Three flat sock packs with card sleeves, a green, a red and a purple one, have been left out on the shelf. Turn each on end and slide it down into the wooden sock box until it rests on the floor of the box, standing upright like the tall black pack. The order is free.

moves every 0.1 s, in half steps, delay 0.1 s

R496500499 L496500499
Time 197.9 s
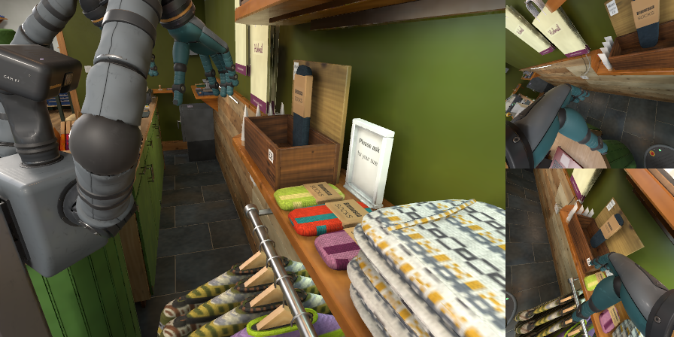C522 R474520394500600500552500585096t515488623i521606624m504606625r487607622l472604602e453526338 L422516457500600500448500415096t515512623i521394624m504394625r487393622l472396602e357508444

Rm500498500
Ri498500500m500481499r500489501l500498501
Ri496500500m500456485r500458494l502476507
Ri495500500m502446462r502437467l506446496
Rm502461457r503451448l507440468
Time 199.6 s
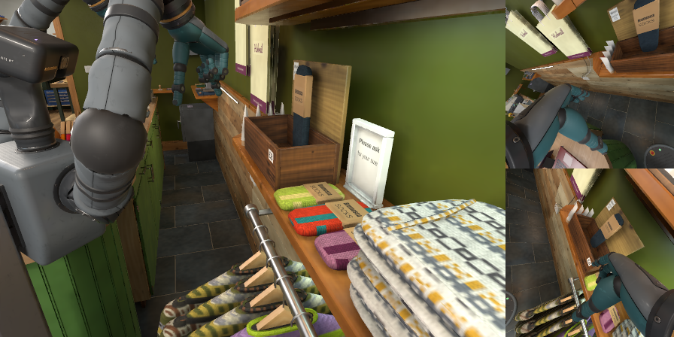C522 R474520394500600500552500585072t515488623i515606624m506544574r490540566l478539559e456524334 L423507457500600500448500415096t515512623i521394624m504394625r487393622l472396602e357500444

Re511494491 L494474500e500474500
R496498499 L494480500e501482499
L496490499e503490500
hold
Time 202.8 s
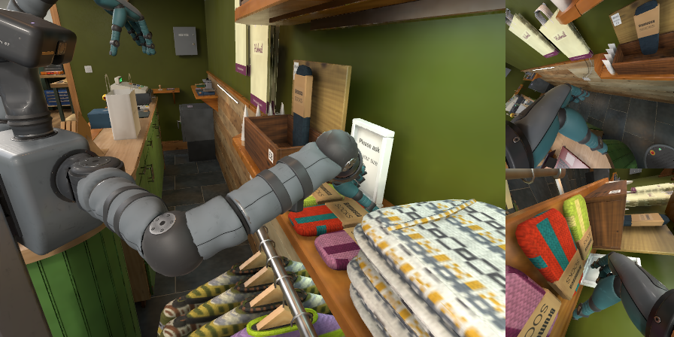C522 R554572385569571516477500597065t515492624i515600626m506544575r490540566l479539559e472557329 L423502457500600500448500415096t515512623i521394624m504394625r487393622l472396602e356494444

R492496500
hold
hold
hold
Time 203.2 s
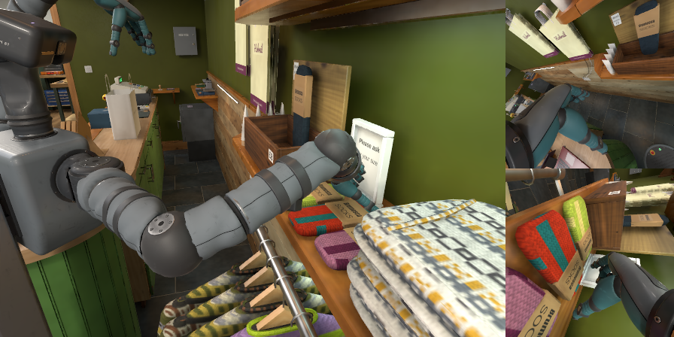C522 R553572385569571516477500597065t515492624i515600626m506544575r490540566l479539559e472557329 L422502457500600500448500415096t515512623i521394624m504394625r487393622l472396602e356494444

R507512507501498499500
R517524514
R513524510500498500500
R503522503
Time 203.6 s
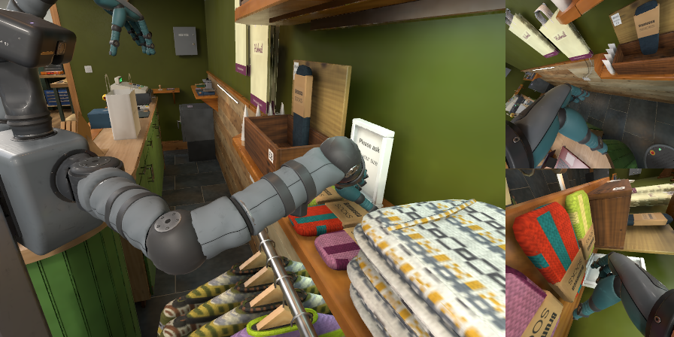C522 R556576387569570517476500597065t515492624i515600626m506544575r490540566l479539559e473557330 L423501457500600500448500415096t515512623i521394624m504394625r487393622l472396602e356494444

R496520499
R494518497
R494514497i501502499
R494508500499500501500i503502500
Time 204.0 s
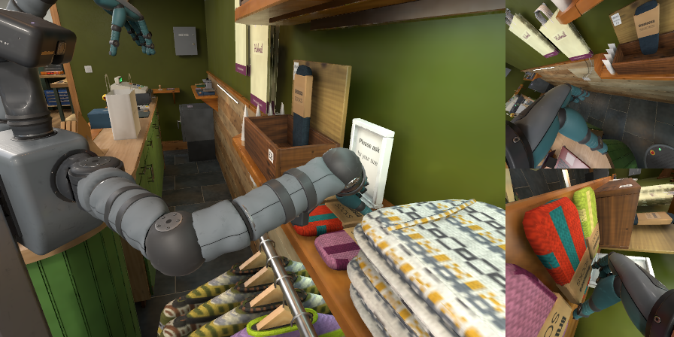C522 R556579387569570518476499597065t515492624i512600625m506544575r490540566l479539559e473558330 L422501457500600500448500415096t515512623i521394624m504394625r487393622l472396602e356494444

Ri504502500
Ri505502500
R496502499i506502500
R494488500
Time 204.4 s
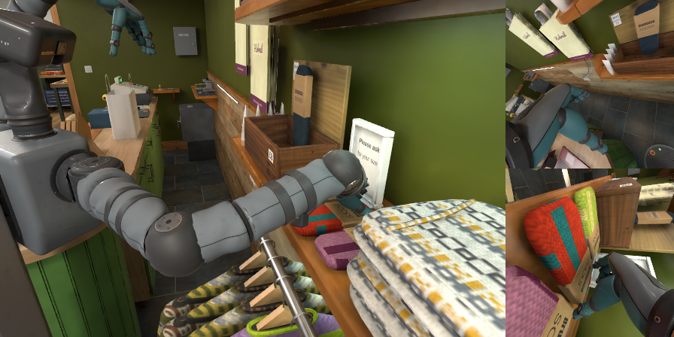C522 R556580387569570518476498597065t515492624i513601625m506544575r490540566l479539559e473558330 L423502457500600500448500415096t515512623i521394624m504394625r487393622l472396602e356494444

R494476497i506502500
R497484494
R497502492i498502499
R497514494i497501499
